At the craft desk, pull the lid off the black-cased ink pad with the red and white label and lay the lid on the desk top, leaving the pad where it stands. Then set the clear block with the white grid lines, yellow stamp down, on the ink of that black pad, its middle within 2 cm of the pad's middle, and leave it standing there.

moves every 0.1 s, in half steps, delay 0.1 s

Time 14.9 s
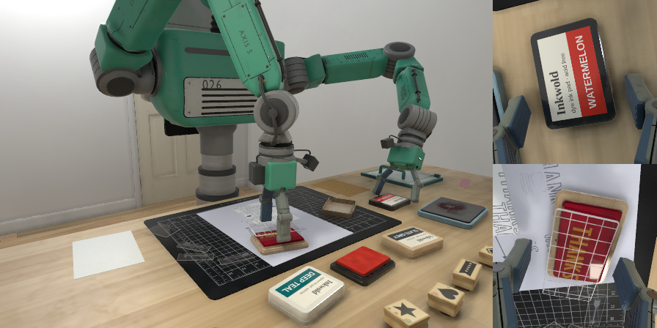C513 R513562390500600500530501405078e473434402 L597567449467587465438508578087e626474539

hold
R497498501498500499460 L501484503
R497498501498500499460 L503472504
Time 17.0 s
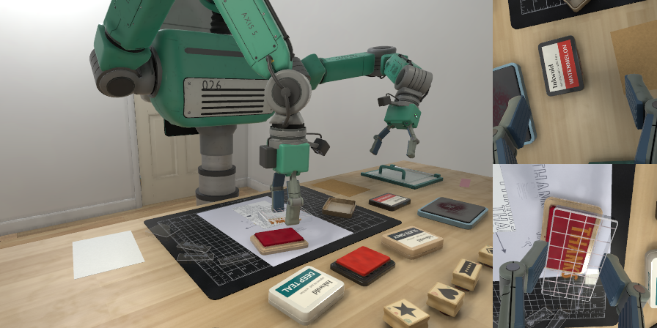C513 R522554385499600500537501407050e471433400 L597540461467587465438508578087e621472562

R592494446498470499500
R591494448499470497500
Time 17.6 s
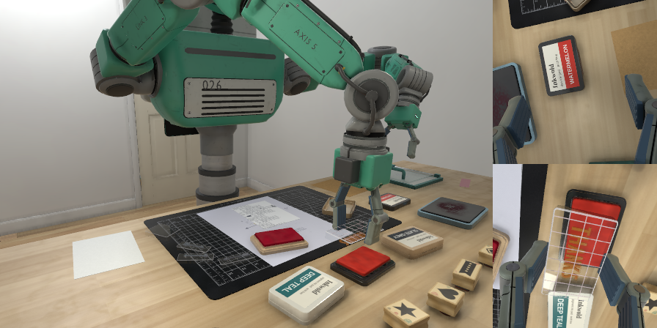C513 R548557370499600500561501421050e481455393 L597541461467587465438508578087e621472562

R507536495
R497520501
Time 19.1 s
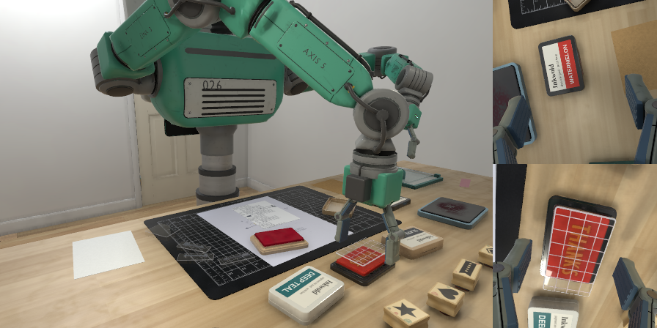C513 R549557369500600500563500422078e481457392 L597541461467587465438508578087e621472562

R474424497
R460422494
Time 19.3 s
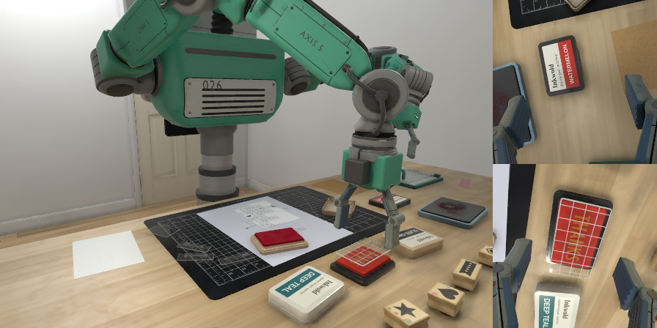C513 R547551369500600500563500422078e478451393 L597541461467587465438508578087e621472562

R449426492
R449436492
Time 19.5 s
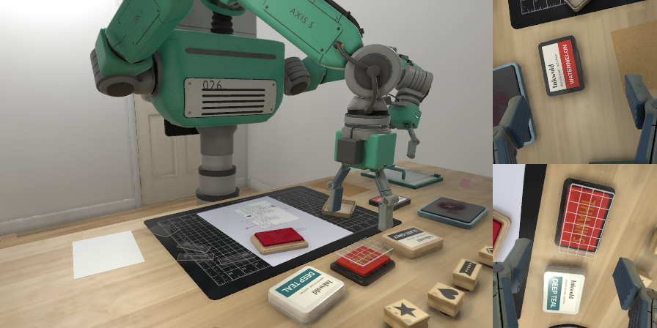C513 R542543368500600500563500422078e473444393 L597541461467587465438508578087e621472562

R456448493
R472468496
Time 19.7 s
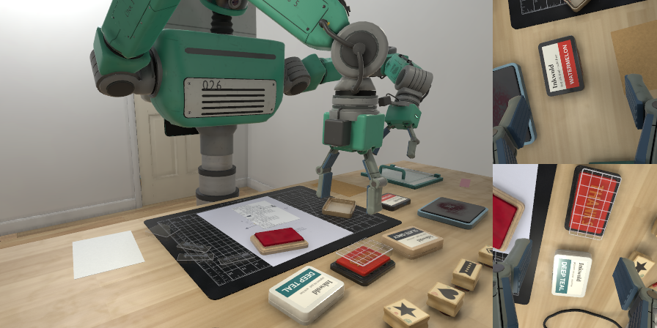C513 R538538367500600500563500422077e469439392 L597540461467587465438508578087e621472562

hold
hold
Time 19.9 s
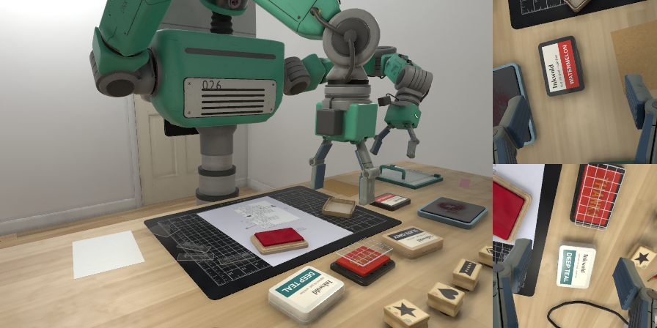C513 R536536367500600500563500422078e468438392 L597541461467587465438508578087e621472562

hold
hold
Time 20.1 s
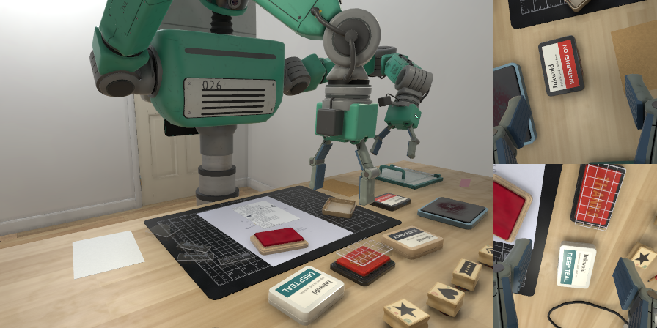C513 R537536367500600500563500422078e468438392 L597541461467587465438508578087e621472562

hold
hold
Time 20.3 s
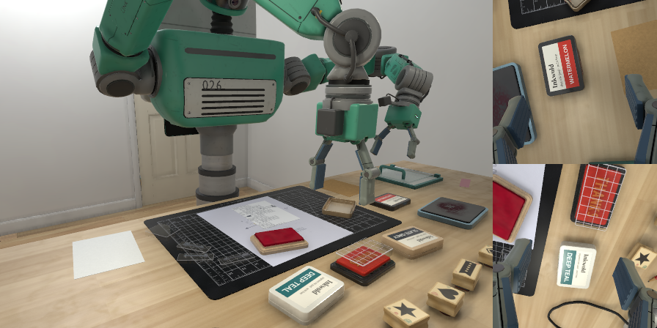C513 R537536367500600500563500422078e468438393 L597541461467587465438508578087e621472562

hold
hold
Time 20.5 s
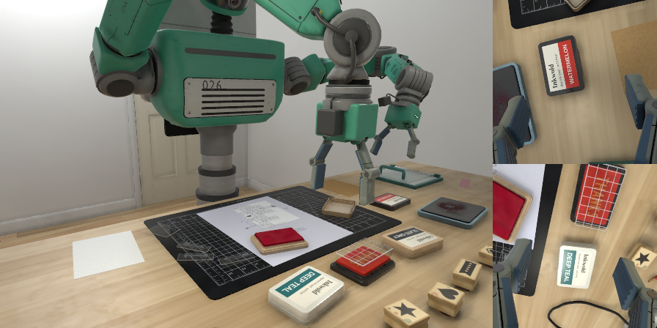C513 R537536367500600500563500422078e468438392 L597541461467587465438508578087e621472562

hold
hold
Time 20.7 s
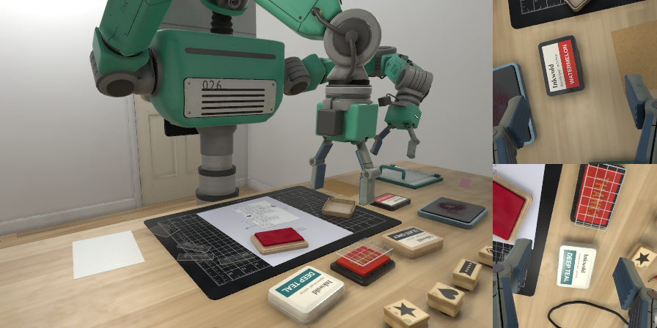C513 R537536367500600500563500422078e468438392 L597541461467587465438508578087e621472562

hold
hold
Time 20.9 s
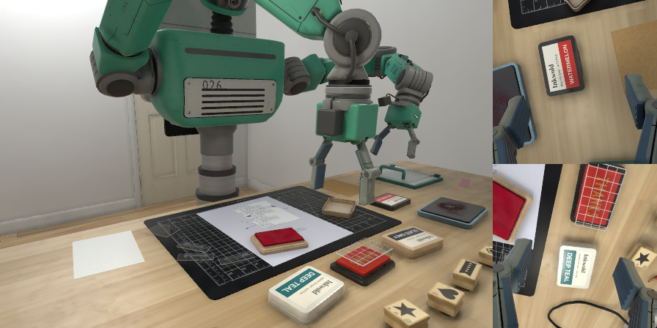C513 R537536367500600500563500422078e468438392 L597541461467587465438508578087e621472562

done
